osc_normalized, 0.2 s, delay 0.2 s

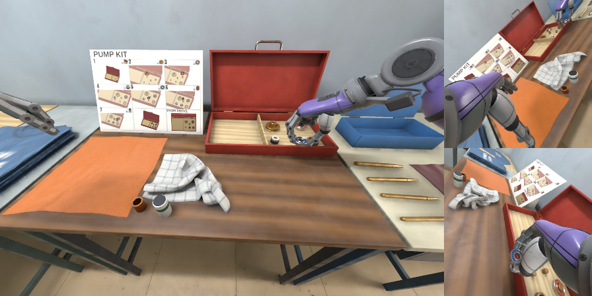R 547 -201 899, -1 1 -100, 55 84 0, 26, tips 15 28 124, 23 68 125, 6 70 125, -10 43 56. L 378 369 994, 0 0 -100, -91 42 0, 96, tips 15 12 123, 21 -106 124, 4 -106 125, -13 -107 122. Base. Head 3 41. Camera 212 4 1153, 75 4 -66, 5 -100 0

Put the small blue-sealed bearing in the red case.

[0.197, -0.069, -0.033, -0.002, -0.001, -0.038, 0.76, 0.000, -0.012, 0.006, 0.004, 0.012, 0.000, 0.005, 0.007, 0.006, 0.000, 0.000, 0.000, 0.000, 0.000, 0.000, 0.000, 0.000, 0.000, -1.00, 0.000, 0.000, 0.000, 0.000, 0.000, 0.000, 0.000, 0.000, 0.000, 0.000, 0.000, 0.000, 0.000, 0.000, 0.000, 0.000, 0.000]
